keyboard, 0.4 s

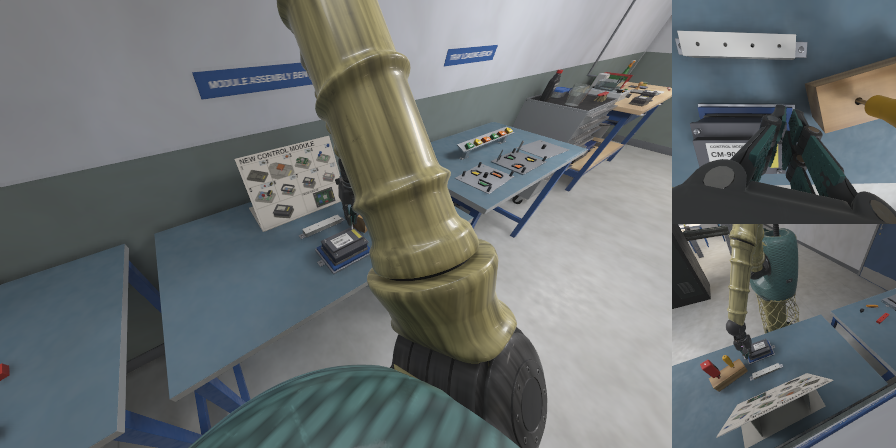R 55 562 660, 2 100 3, 95 -3 30, 8. Base. Head -43 42. Camera 1514, 0 67 74, 100 0 0

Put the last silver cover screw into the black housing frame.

> f22 x8
